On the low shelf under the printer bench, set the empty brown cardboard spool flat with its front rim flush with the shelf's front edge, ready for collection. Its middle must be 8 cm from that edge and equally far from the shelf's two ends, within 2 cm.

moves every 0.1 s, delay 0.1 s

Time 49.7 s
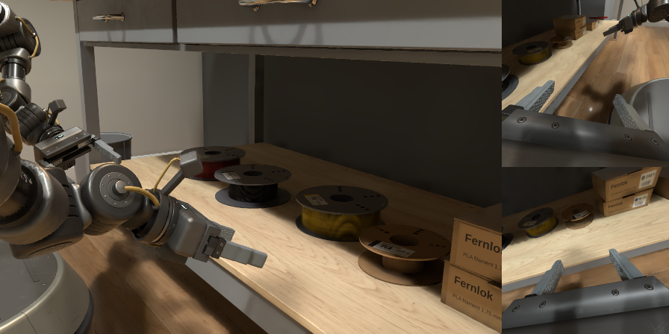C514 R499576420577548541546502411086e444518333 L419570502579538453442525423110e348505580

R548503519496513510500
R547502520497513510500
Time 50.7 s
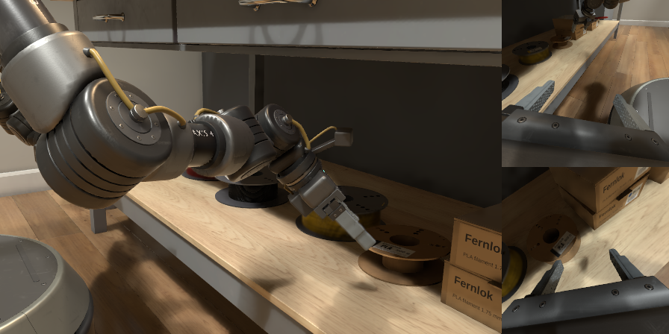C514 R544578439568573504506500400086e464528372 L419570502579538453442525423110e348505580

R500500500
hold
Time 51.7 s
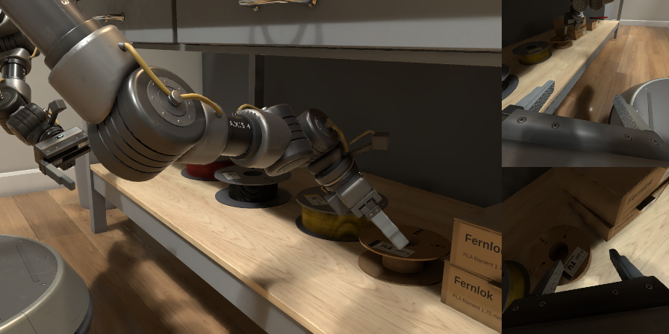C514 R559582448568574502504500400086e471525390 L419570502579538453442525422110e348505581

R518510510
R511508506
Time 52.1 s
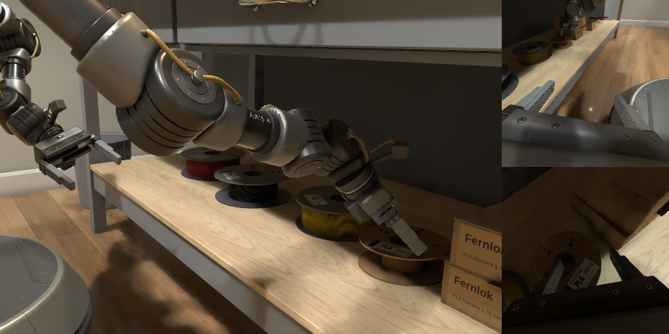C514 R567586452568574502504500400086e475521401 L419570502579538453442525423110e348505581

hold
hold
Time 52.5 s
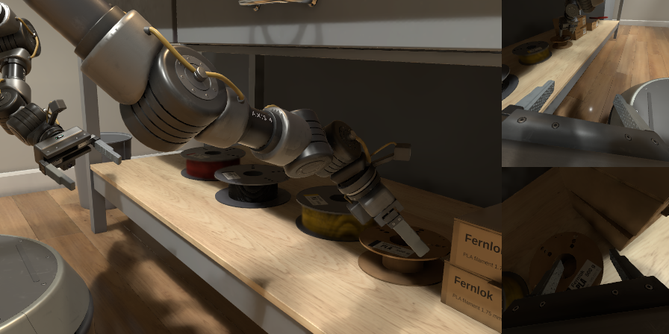C514 R568587452568574503504500400086e476521402 L419570502579538453442525423110e348505581

R505518501
R506519502
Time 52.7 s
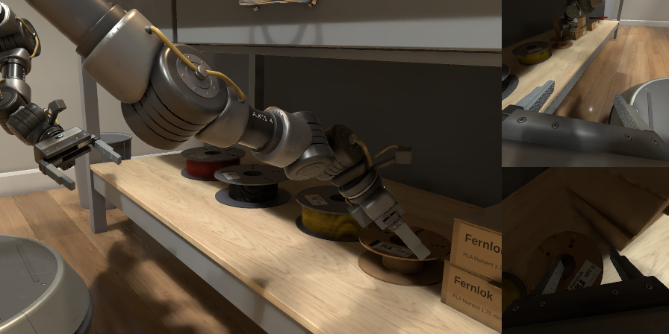C514 R569589452568574502504500400086e476520404 L419570502579538453442525423110e348505581

R505514501500500500472
R503508501
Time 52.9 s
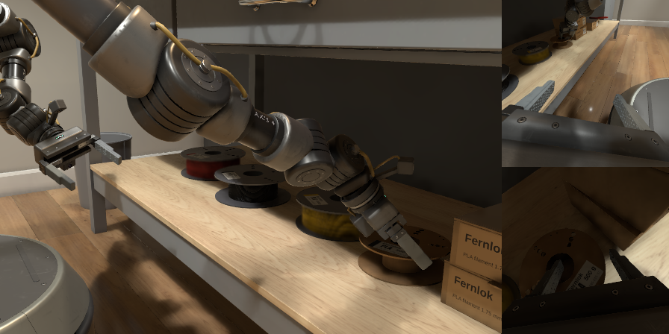C514 R570593453568574503504500400086e476519409 L419570502579538453442525422110e348505581

R501505500
hold
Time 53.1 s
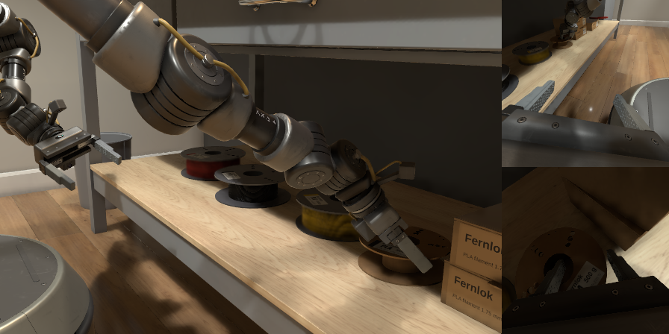C514 R570595453568574503504500400071e477517412 L419570502579538453442525423110e348505581

hold
R500500500500500500497
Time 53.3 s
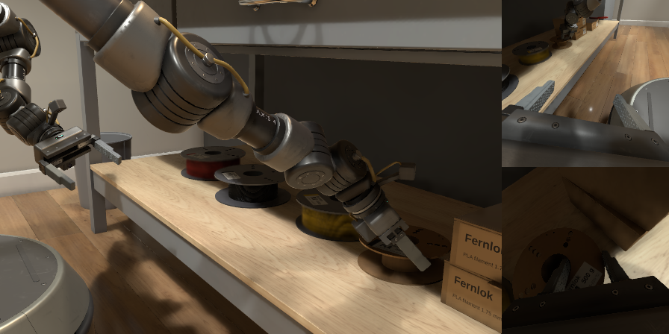C514 R571595453568574503504500400060e477517413 L419570502579538453442525423110e348505581

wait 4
R492500496
R484499491
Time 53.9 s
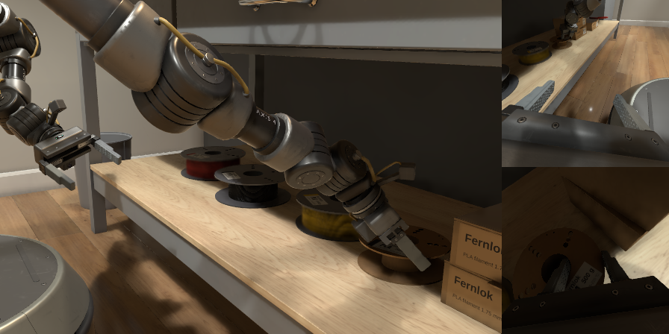C514 R570595452568574503504500400060e476518411 L419570502579538453442525422110e348505581

R474499485e481525455
R467499482e477524453 L500500500
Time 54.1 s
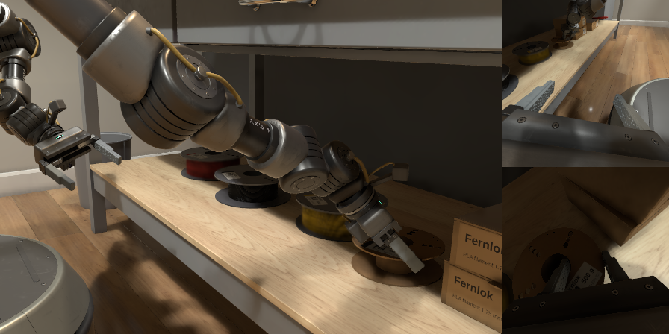C514 R566594450568574502504500400060e475521406 L419570502579538453442525423110e348505581

R462499480
R461499479
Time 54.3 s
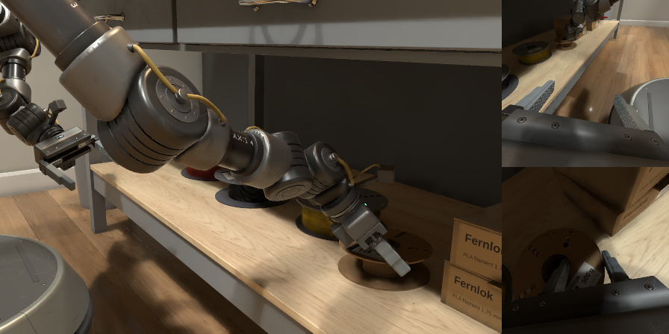C514 R559594446568574502504499400060e470526397 L419570502579538453442525423110e348505581

R460500479
R460500479
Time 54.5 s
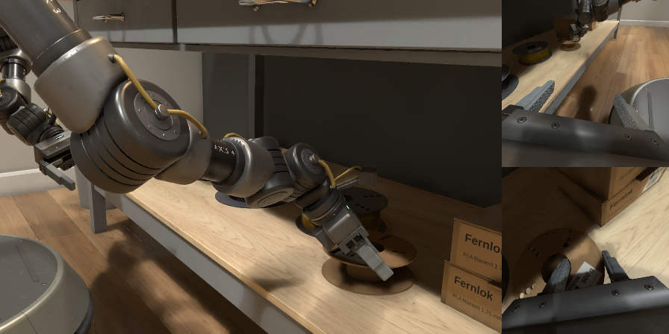C514 R551594442568574502504500400060e466529387 L419570502579538453442525423110e348505580

R462500480
R463500480e482504467
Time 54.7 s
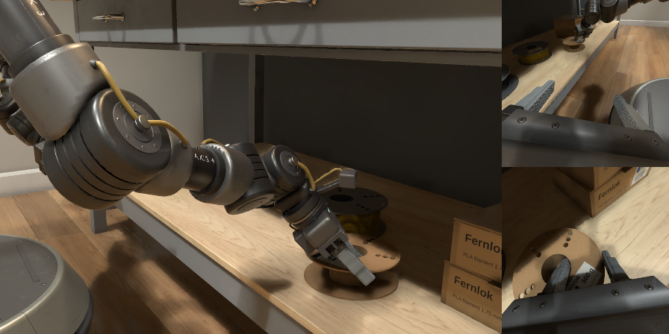C514 R542594438568574503504500400060e462531378 L419570502579538453442525423110e348505580

R469500484
R475501487
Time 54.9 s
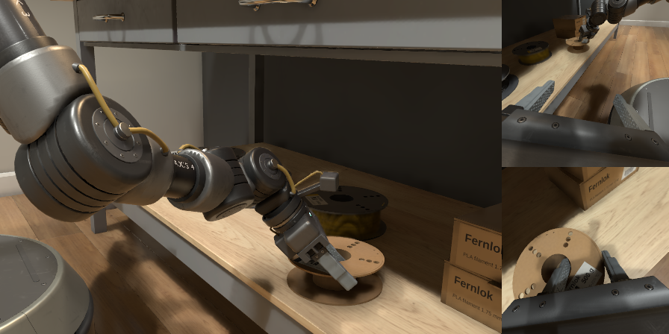C514 R535594434568574503504500400060e458532371 L419570502579538453442525423110e348505580

R485500492
R491500495
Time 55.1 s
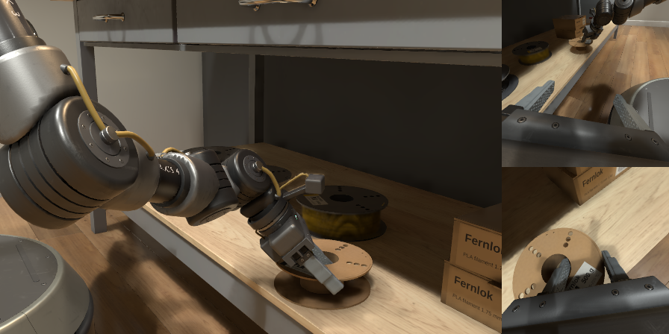C514 R530594431568574503504500400060e456532367 L419570502579538453442525423110e348505580

R496500498
hold
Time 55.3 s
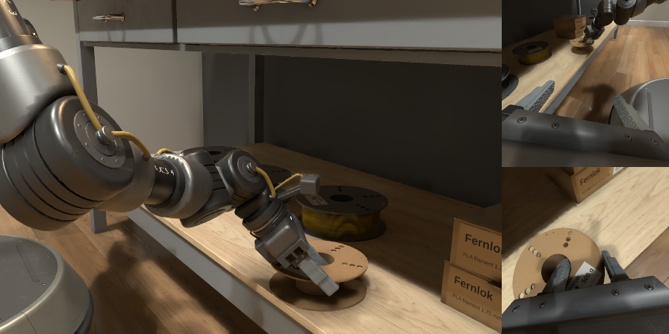C514 R529594430568574503504500400060e455531365 L419570502579538453442525423110e348505580

hold
hold
R500499500500500500522
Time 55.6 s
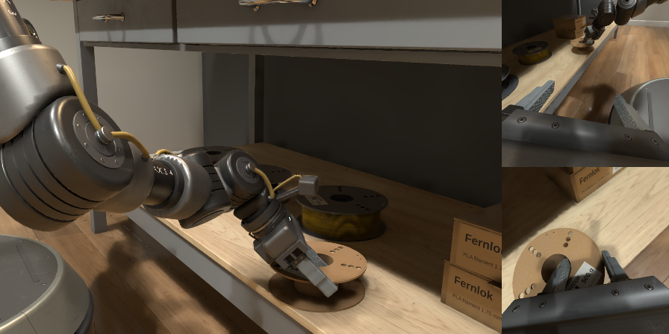C514 R529594430568574502504500400060e455531365 L419570502579538453442525423110e348505580

hold
hold
hold
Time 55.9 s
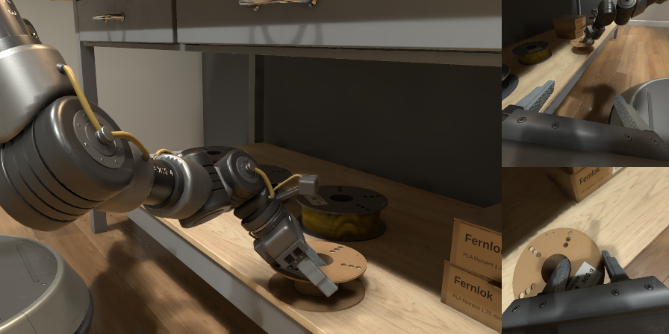C514 R529594430568574502504499400065e455531365 L419570502579538453442525423110e348505580

hold
hold
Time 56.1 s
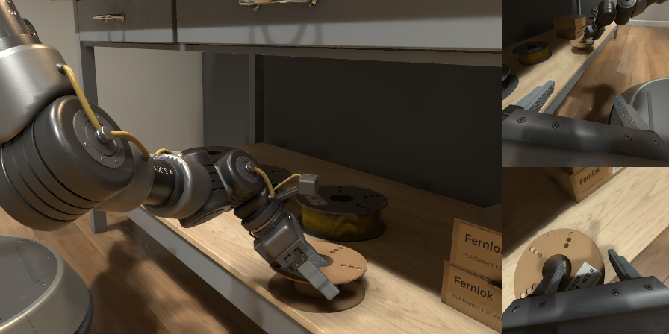C514 R529594430568574502504500400082e455531365 L419570502579538453442525423110e348505580

R500499500
R497493500
R494484500
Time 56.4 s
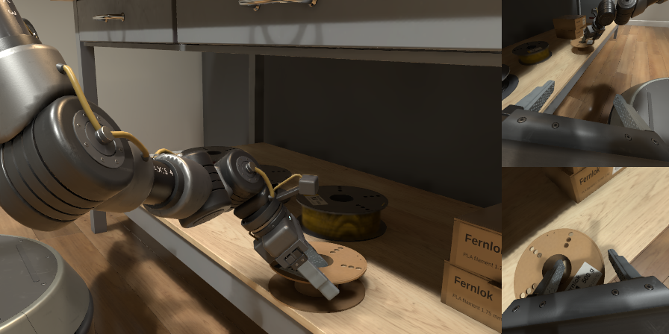C514 R529594430568574502504500400082e455531364 L419570502579538453442525423110e348505580

R488475500
R482469499500500500528
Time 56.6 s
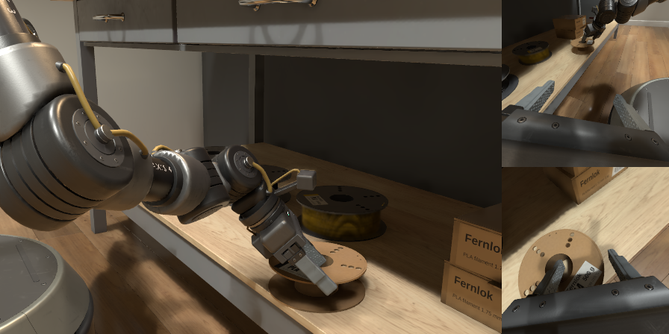C514 R527591430568574502504500400082e456531363 L419570502579538453442525423110e348505580

R471466499500500501500
R463467500500500502500
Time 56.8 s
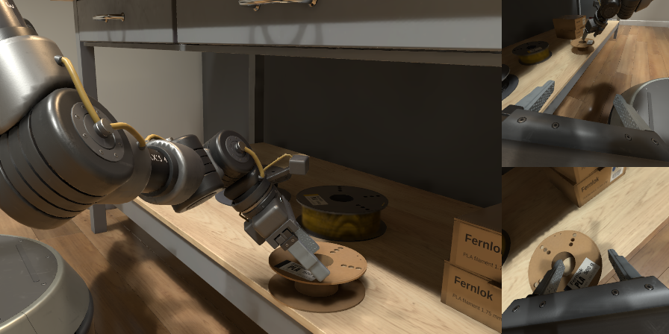C514 R524585430568574503504500400087e457529360 L419570502579538453442525423110e348505580

R460475500500500502500
R463483499500500502500
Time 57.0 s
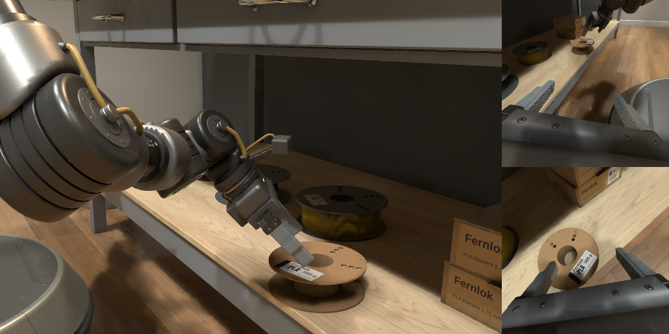C514 R516578430567574503504500400110e460525356 L419570502579538453442525423110e348505580

R477491497
R490497498
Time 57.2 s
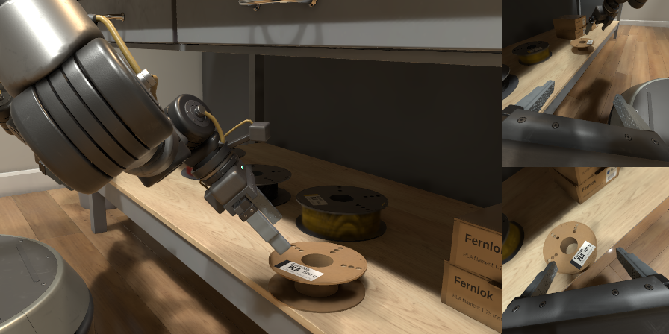C514 R509574430566575503505500400110e469517355 L419570502579538453442525422110e348505580

hold
R499500500
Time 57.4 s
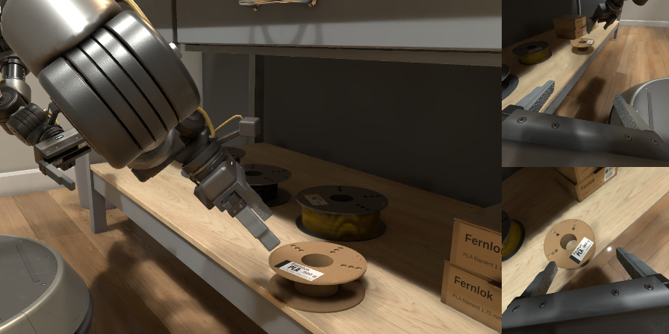C514 R506573429566575503504500400110e473513356 L419570502579538453442525423110e348505580

hold
hold
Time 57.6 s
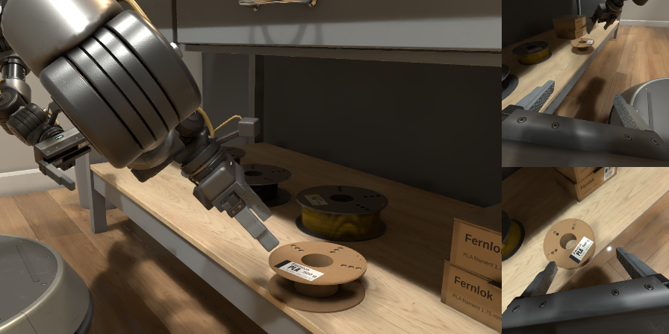C514 R506573429566575503504500400110e473513356 L419570502579538453442525423110e348505580

hold
hold
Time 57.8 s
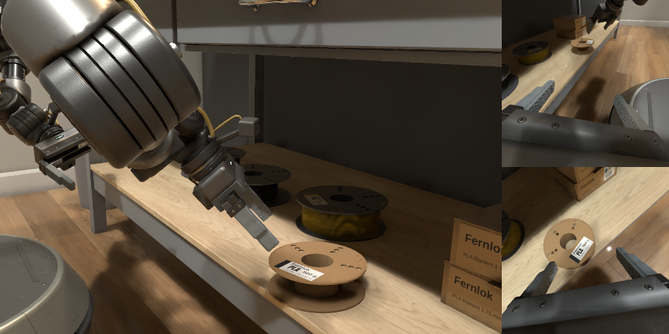C514 R506573429565576503504500400110e472513355 L419570502579538453442525423110e348505580

hold
hold
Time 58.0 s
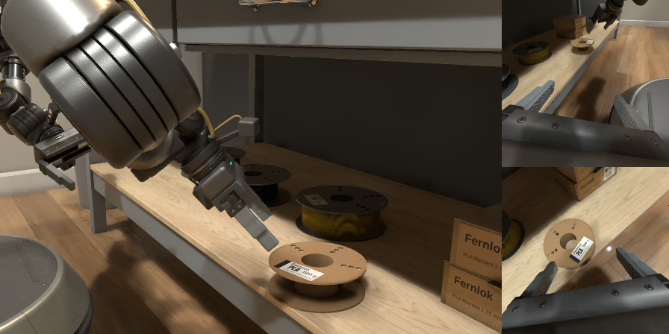C514 R506573429565576503504500400110e472513355 L419570502579538453442525423110e348505580

hold
hold
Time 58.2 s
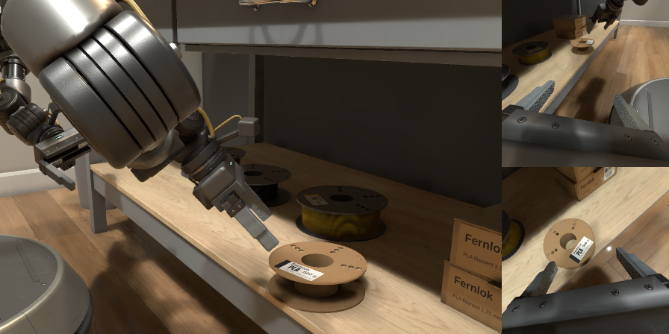C514 R506573429565576503504500400110e472513355 L419570502579538453442525423110e348505580

done
